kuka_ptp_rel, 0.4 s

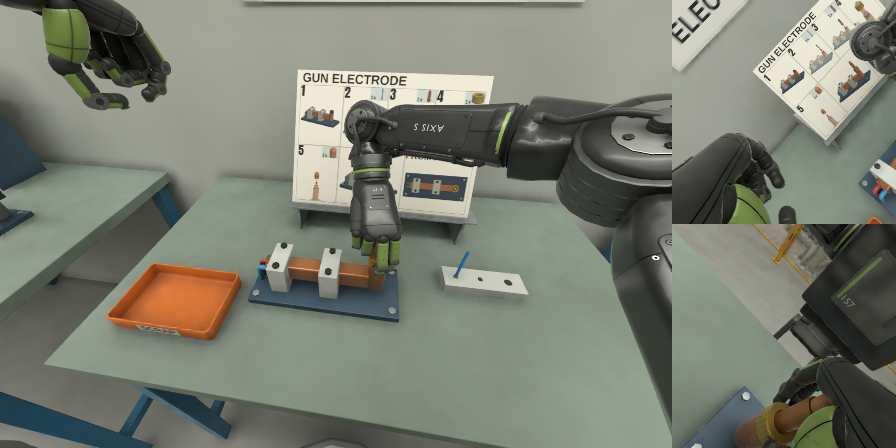R joints 112 2 -114 66 -34 107 44, 415 -16 966, 0 1 -100, -97 -24 0, 31, tips 16 24 124, 24 71 125, 6 69 124, -10 41 57, -22 41 51. L joints 135 64 -80 101 104 -101 28, 388 301 1213, 0 0 -100, -97 25 0, 9, tips 17 -30 106, 18 -64 108, 7 -44 74, -10 -40 66, -21 -39 60. Torso joints 333. Base. Head 9 41. Camera 106 15 1309, 74 11 -66, 15 -99 0

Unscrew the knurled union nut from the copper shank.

R: PTP_REL {A1 1.49, A2 -4.01, A3 4.36, A4 8.89, A5 -21.48, A6 6.98, A7 -35.68}
R: GRIP(15.9)
R: SET_thumb({thumb_x 1.1, thumb_y 10.6, thumb_z -6.5})
R: SET_index({index_x -0.6, index_y -6.5, index_z -2.0})
R: SET_middle({middle_x 0.1, middle_y -5.0, middle_z -2.9})
R: SET_ring({ring_x 0.1, ring_y 1.4, ring_z -0.9})
R: SET_little({little_x -0.4, little_y 1.0, little_z -1.0})
L: PTP_REL {A1 -0.04, A2 -0.19, A3 -0.05, A4 -0.07, A5 -0.05, A6 0.05, A7 0.08}
L: GRIP(9.3)
